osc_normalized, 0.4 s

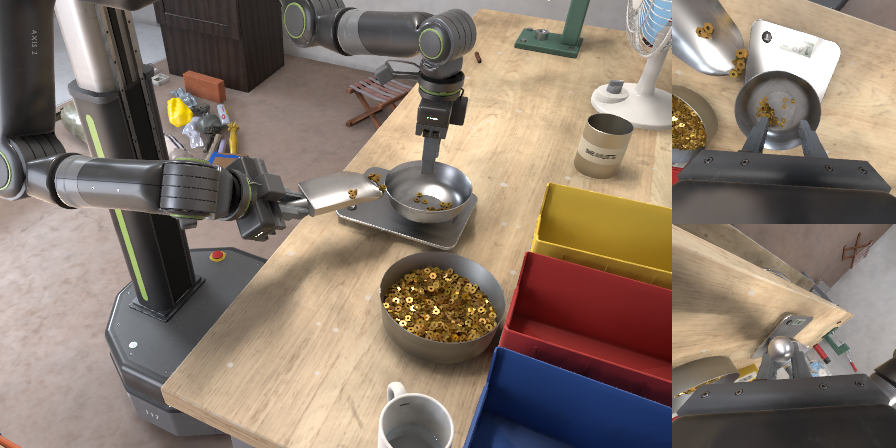R 439 -193 103, 27 77 -57, -66 58 48, 17. L 589 1 119, 0 0 -100, -17 99 0, 44. Camera 796 -787 644, -34 69 -64, 90 44 0

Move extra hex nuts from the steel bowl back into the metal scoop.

[0.000, 0.000, 0.000, 0.000, 0.000, 0.000, 1.00, 0.021, 0.010, -0.372, -0.009, -0.002, -0.008, 0.68]
